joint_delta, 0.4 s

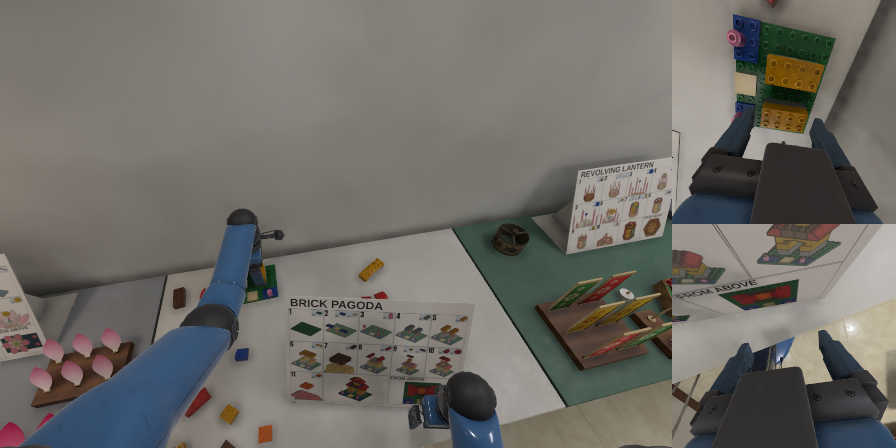R joints 2 -33 136 0 -103 0, 232 -221 79, 0 0 -100, -3 -100 0, 94. L joints 3 38 50 0 -88 99, 648 250 58, 0 0 -100, 97 22 0, 81. Torso joints 666. Base. Camera 110 0 852, 68 0 -73, 0 -100 0

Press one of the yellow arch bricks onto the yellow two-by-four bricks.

L500498509500493500512 B500500500
